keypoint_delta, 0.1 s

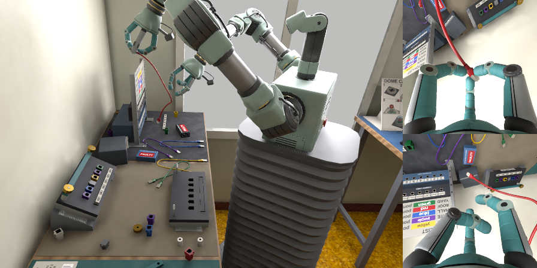R -84 394 1078, -61 78 -18, -34 -45 -83, 31, tips 0 29 102, 18 10 147, -18 10 147. L -218 221 956, -49 87 -2, 5 1 -100, 14, tips 0 16 131, 13 -7 131, -12 -6 131. Base. Camera 697, 2 48 88, 100 -5 0

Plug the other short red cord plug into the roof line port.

R499500501500499496503503504t500499499i500500500m500500500 L500500501498501514500501487t500494496i497505496m501502499 B500500500
